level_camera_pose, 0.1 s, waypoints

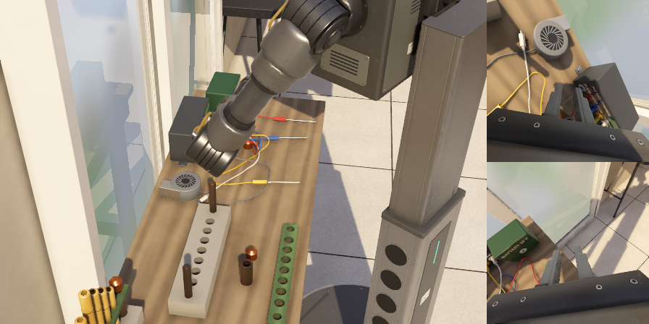R 172 1025 1900, -50 74 45, 66 0 75, 25. L -69 1112 1509, -55 83 5, -48 -36 80, 21. Base. Camera 1221, 0 62 79, 100 0 0
R543756725450574545566500575025 L483778627445583505452464580021 B500500500

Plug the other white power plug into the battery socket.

R543756725450575544566500575025 L480785609453586482433478571021
